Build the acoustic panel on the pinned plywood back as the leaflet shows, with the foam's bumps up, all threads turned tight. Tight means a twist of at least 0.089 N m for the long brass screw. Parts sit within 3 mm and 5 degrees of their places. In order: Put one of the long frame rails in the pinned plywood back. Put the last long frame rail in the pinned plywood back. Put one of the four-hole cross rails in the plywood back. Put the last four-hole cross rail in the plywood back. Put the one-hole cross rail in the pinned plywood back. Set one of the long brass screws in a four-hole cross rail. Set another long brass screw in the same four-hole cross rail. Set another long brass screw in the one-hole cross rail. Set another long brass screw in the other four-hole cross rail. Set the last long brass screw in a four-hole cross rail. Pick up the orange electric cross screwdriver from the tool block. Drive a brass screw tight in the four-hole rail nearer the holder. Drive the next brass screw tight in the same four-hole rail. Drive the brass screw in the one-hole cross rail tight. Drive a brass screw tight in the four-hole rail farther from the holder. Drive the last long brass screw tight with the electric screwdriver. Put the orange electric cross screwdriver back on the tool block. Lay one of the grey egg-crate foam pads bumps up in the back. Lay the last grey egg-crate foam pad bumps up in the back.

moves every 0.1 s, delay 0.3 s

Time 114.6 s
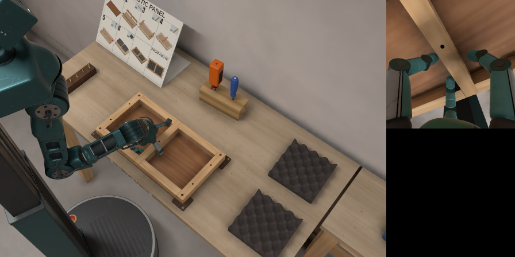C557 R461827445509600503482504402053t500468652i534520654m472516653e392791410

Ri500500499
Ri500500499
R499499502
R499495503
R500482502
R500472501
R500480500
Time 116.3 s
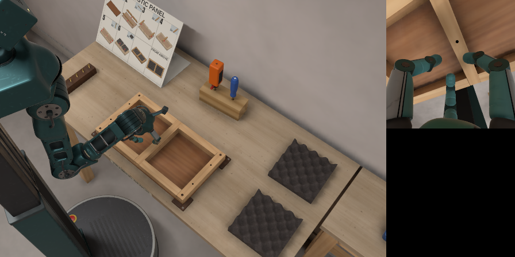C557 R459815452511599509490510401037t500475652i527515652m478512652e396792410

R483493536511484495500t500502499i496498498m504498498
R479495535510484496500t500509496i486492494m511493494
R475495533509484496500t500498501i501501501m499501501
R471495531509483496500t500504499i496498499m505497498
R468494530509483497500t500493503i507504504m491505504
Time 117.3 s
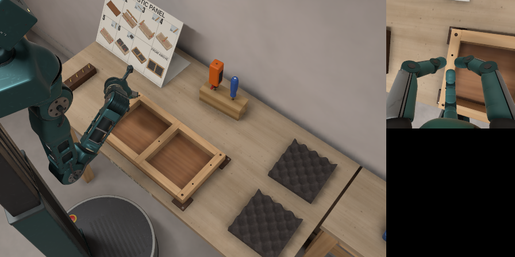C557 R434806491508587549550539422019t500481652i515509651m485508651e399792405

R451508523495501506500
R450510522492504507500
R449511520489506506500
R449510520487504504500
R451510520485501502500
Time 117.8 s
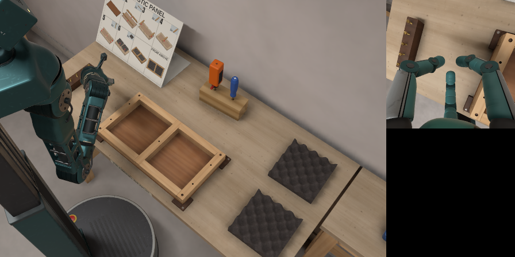C557 R409807506500587550557541429024t500479652i517510652m482510652e404792406

R457509518484497500500
R463508515484494498500
R467508514484492497500
R470509512485492497500
R477507509488494499500
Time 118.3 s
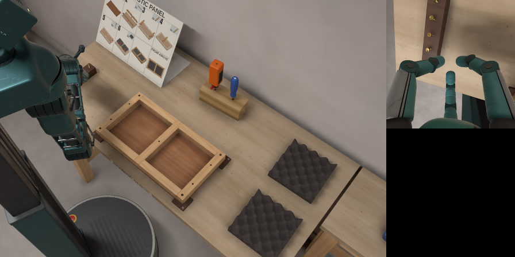C557 R382813516497597526552523418024t500479652i517510652m482510652e403791428

R484505506492496500500
R492503503
R498501501499499500500
hold
hold
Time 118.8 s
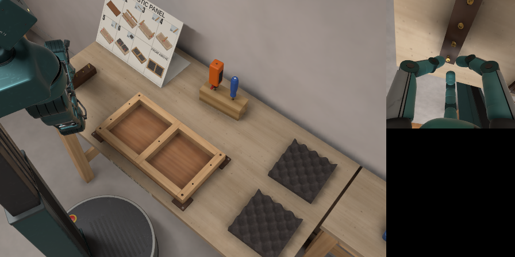C557 R368818521500600501562501422024t500479652i517510652m482510652e396785448

R500507499
R500514499
R500516500
R500514500
R500509500
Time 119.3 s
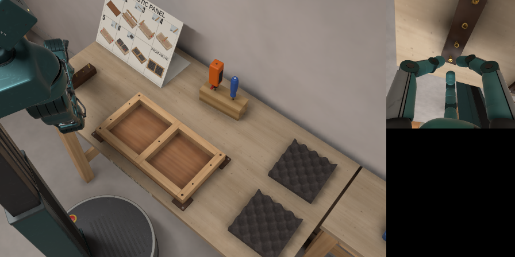C557 R367819521500600500563500422024t500479652i517510652m482510652e396785448

hold
hold
hold
Rt500505500i497498500m503498500
hold
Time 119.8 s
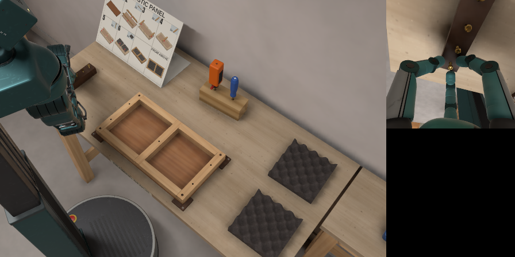C557 R367825521500600500563500422024t500479652i517510652m482510652e396785447

Rt500505500i496498500m504498500
Rt500505500i496498500m504498500
Rt500505500i496498500m504498500
Rt500505500i496498500m504498500
Rt500505500i496498500m504498500
Rt500505500i496498500m504498500
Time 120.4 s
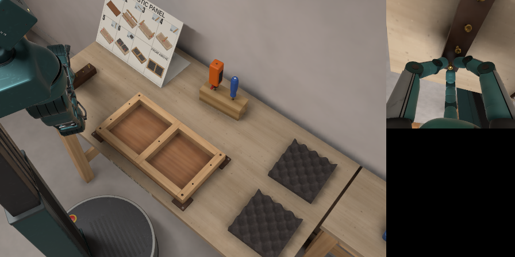C557 R367825521500600500563500422013t500486652i513507652m487508652e396785447

Rt500501500i499500500m501500500
Rt500503498i495497497m505497497
Rt500506496i491495494m509495494
Rt500508495i489494493m511494493
Rt500508496i491495495m509495495
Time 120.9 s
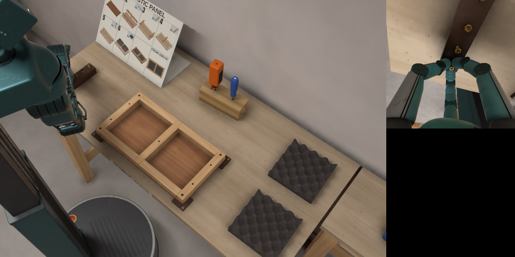C557 R367825521500600500563500422006t500491653i510506653m489506653e396785447

Rt500507497
Rt500506497
Ri491495495m509495495
hold
R500495499
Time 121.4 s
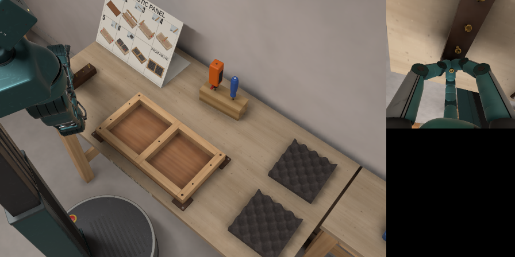C557 R367825521500600500563500422000t500494651i507504651m492505651e396785447

R500487499
R502481499
R504478499500501500500
R515481495500503500500
R531488489500506500500
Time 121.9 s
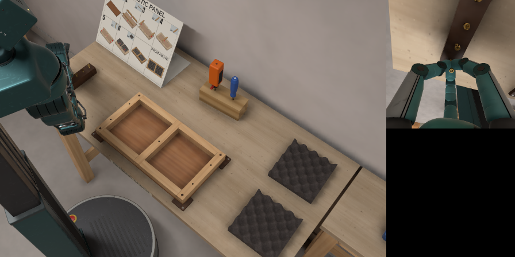C557 R367821521500600500563500422000t500494651i507504651m492505651e396785447

R543495484500508500500
R549497482500508500500
R551498482500509499500
R551499482500509499500
R550498482499509499500
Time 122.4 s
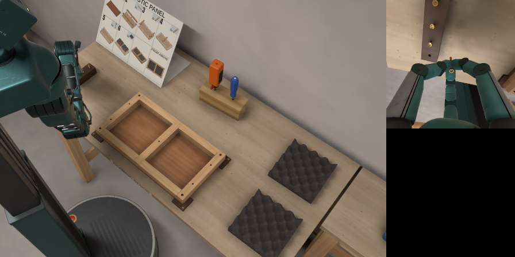C557 R382814516499600501555501416000t500494651i507504651m492505651e400787444

R551496483499509499500
R551495482499509499500
R551495482499509499500
R549497483500509499500
R547501483500509500500
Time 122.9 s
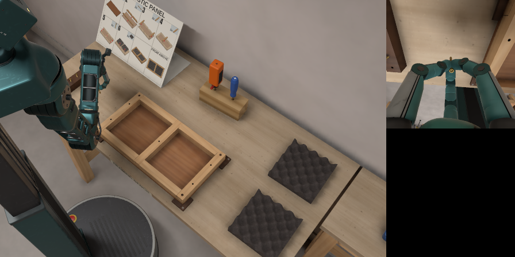C557 R410812506500600501540501408000t500494651i507504651m492505651e408790434

R540503485499507500500
R529505490499505499500
R517505495500503499500
hold
R501500499
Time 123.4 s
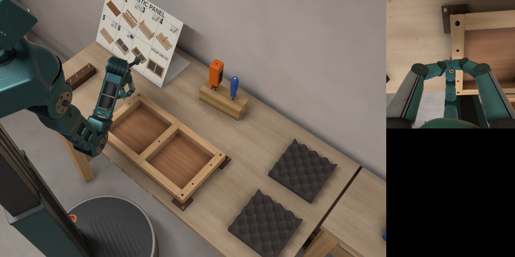C557 R434812497500600500525500403000t500494651i507504651m492505651e414791430

hold
R500500500
R500502501
R500505501
R500506500
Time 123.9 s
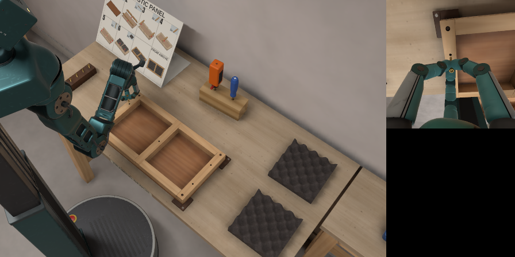C557 R437813496500600500524500403000t500494651i507504651m492505651e415791429

R500504500
R500502500
R500502500
R500503500
R500503500
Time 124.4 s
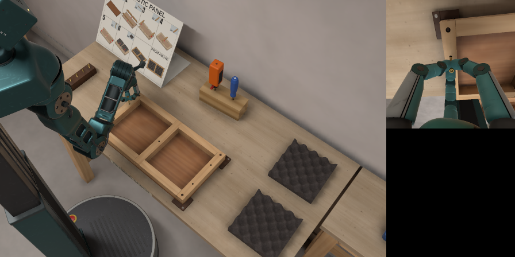C557 R437815496500600500524500403000t500494651i507504651m492505651e414791428

R500502500
hold
hold
R500506500
R500511500
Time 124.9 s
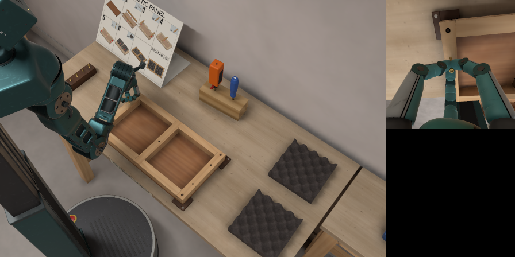C557 R437817496500600500524500403000t500494651i507504651m492505651e414791428

R500512500
R500511501
R500507501
R500503500
hold
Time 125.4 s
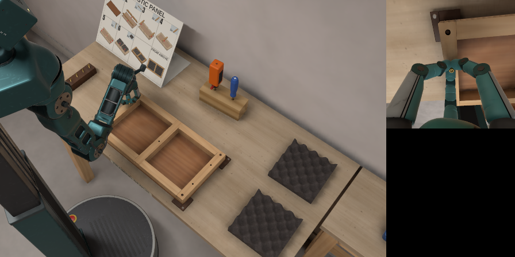C557 R437821496500600500524500403000t500494651i507504651m492505651e413791426

hold
Rt500504498i493497496m507497496
Rt500501499i497499499m502499499
Rt500499500i501500500m499500500
Rt500499500i501501500m499501500
Rt500498500i502501500m498501500
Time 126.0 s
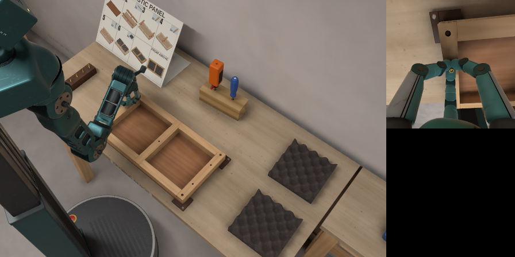C557 R437822496500600500524500403000t500494651i507504651m492505651e413791426

Rt500498500i502501500m498501500
Rt500493500i505503500m495503500
Rt500490501i507504501m493504501
Rt500491501i507504501
hold
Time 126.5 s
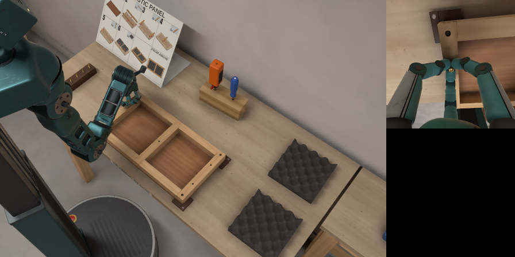C557 R437822496500600500524500403005t500491651i510506651m489506651e413791426

hold
Rt500499500
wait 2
R500490500
R497481501502500500500
R483480507510497500500
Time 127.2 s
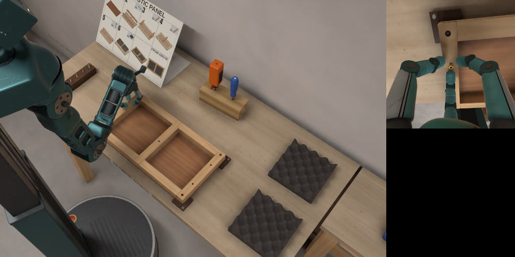C557 R437822496500600500524500403023t500480652i517510652m483510652e413791426

R467484512518493499500
R456489515523490499500
R452494518524489499500
R451499521520489500500
R453501524515489500500
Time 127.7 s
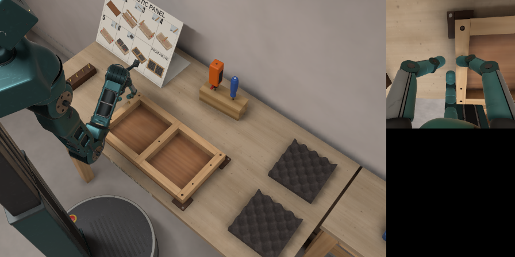C557 R430815500501599515529514405023t500480652i517510652m483510652e410792422

R454502527506490501500
R453502528497492501500
R452502528489493500500
R452503527483493498500
R454505525479493496500
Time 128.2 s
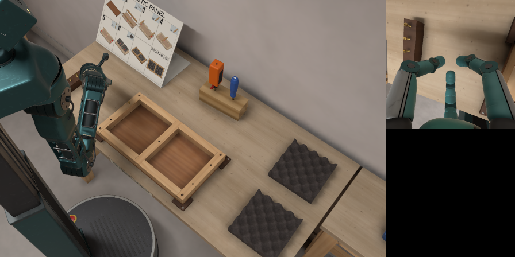C557 R407813511497590543545540420023t500480652i517510652m483510652e406793413

R457508521478492494500
R466507515483493495500
R477505510488495497500
R489502504
R498500501499499500500
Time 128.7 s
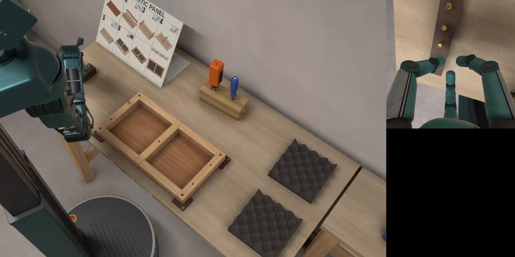C557 R379816525498599511559511420023t500480652i517510652m483510652e401787445

hold
hold
R500507500
R500514500
R500516499
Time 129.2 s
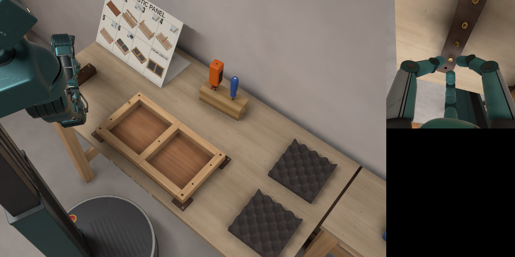C557 R373818528500600500563500422023t500480652i517510652m483510652e397782453

R500514499
R500509499
R500503500
hold
hold
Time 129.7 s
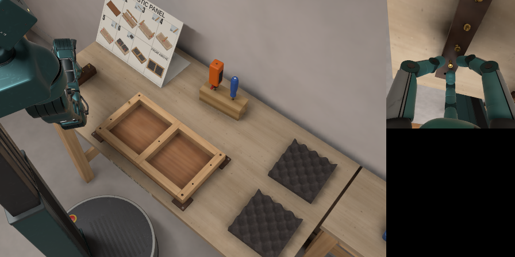C557 R373824528500600500563500422023t500480652i517510652m483510652e398783451

Rt500505500i496498500m504498500
hold
Rt500505500i496498500m504498500
Rt500505500i496497500m504498500
Rt500505500i496497500m504498500
Rt500505500i496497500m504498500
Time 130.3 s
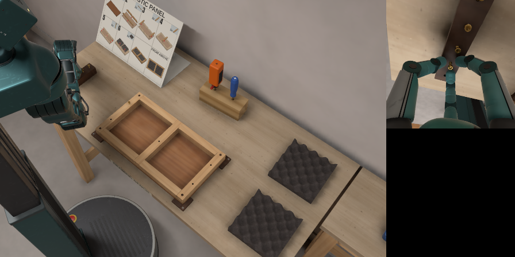C557 R373825528500600501563500422018t500484652i515509653m485509652e398783451

Rt500505500i495497500m504497500
Rt500503500i497498500m502499500
Rt500503498i495497497m505497497
Rt500505496i491495494m509495494
Rt500510495i487493492m513493492
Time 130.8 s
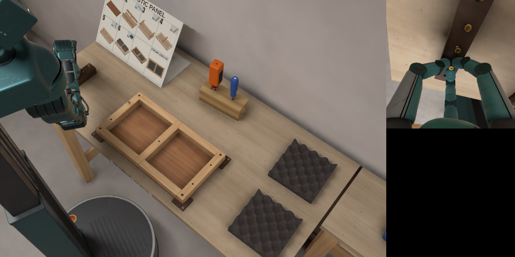C557 R373825528500600501563500422006t500490653i510506653m489506653e398783451

Ri490494494m511494494
Rt500508497m510494495
hold
Ri490494494
hold
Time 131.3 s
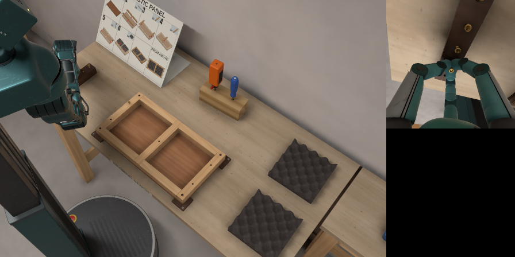C557 R373825528500600501563500422000t500494651i507504651m492504651e398783451

hold
R500492500
R500484500
R501479499
R504478495
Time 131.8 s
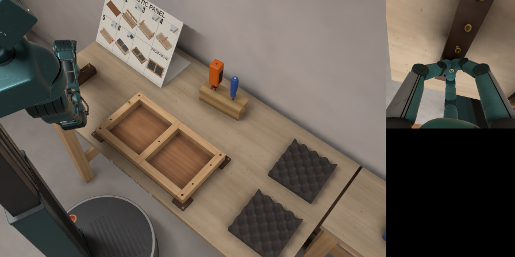C557 R373825528500600500563500422000t500494652i507504651m492504652e398783451

R514481485
R525487473
R532491466500499500500
R534494463
R535496462499500501500
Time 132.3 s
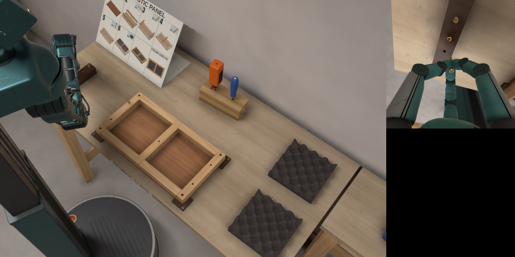C557 R377814523500600501563501422000t500494652i507504651m492504652e399784451

R535498461498501501500
R535499461
R534500461
R534500461i490495495m511494494
R535501462499499499500
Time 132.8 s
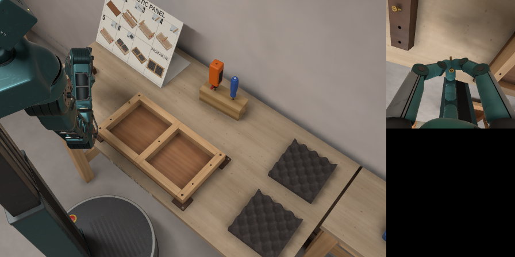C557 R395811503499600501563502422000t500494652i507504651m492504652e406790435

R535503466
R534505471499500499500
R527505478
R518505485
R509503493
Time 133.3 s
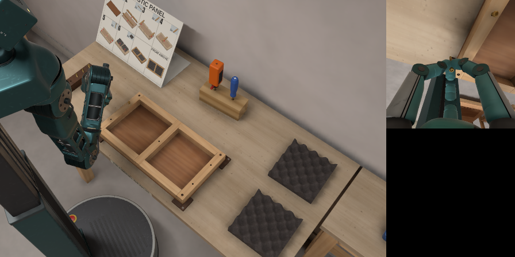C557 R414812483499600501563501422000t500494652i507504652m493504652e408792419

hold
hold
R500501500
hold
R500504500
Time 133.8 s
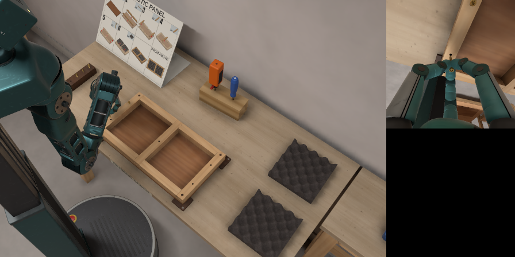C557 R421813477500600500563500422000t500494652i507504652m493504652e407793415

R500506500
R500506499
R500504499
R500502500
R500502500i490495494m511495493
